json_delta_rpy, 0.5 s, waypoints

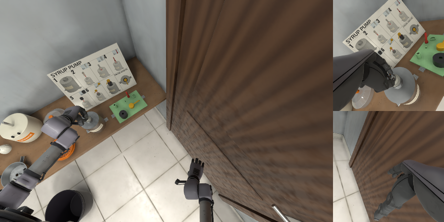R 250 -147 689, -1 -10 -99, 100 -10 0, 96, tips 15 -12 123, 26 105 124, 5 106 125, -16 106 122, -40 102 103. L 362 520 922, 3 -4 -100, -89 -46 0, 10, tips 15 -34 124, 22 -61 125, 5 -57 125, -12 -42 57, -28 -40 52. Base. Camera 214 14 1705, 35 9 -93, 24 -97 0

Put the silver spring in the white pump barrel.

{"right": {"position": {"x": 0.0, "y": -0.1, "z": -0.3}}, "left": {"position": {"x": 0.1, "y": 0.0, "z": -0.4}, "rotation": {"roll": 0.0, "pitch": 0.0, "yaw": 0.5}, "grip": 0.17, "thumb": {"thumb_x": 0.0, "thumb_y": 4.2, "thumb_z": 0.1}, "index": {"index_x": 0.1, "index_y": -4.4, "index_z": 0.2}, "middle": {"middle_x": 0.0, "middle_y": -4.7, "middle_z": 0.2}, "ring": {"ring_x": 0.2, "ring_y": 0.4, "ring_z": 0.3}, "little": {"little_x": 0.3, "little_y": 0.4, "little_z": 0.4}}, "base": {"forward": -0.1, "left": 0.1, "turn_left": 0.0}}
